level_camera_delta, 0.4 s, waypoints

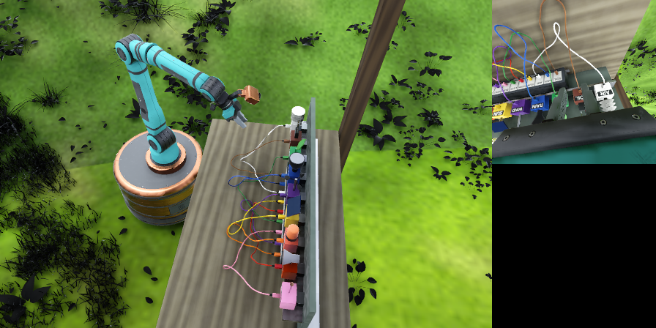R 6 1113 1163, 59 80 -8, 13 0 99, 28. Base. Camera 2198, 1 77 64, 100 -2 0

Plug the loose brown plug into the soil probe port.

R490495502500500503500 B500500500
